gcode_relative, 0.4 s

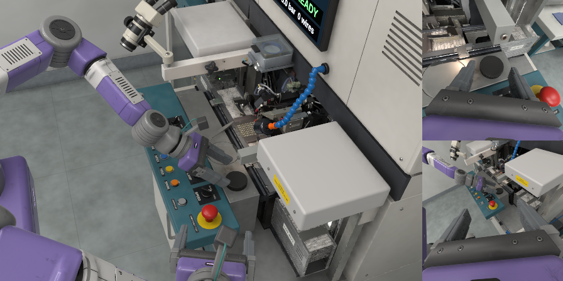R 447 -233 286, 39 82 -43, 90 -43 -1, 94. L 602 94 43, 74 -37 -56, -45 -90 0, 68. Camera 284 -613 922, 26 66 -71, 94 -34 2

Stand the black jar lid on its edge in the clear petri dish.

T1 G91 G1 X0.0 Y0.1 Z0.0
T2 G91 G1 X20.6 Y-10.0 Z-19.9
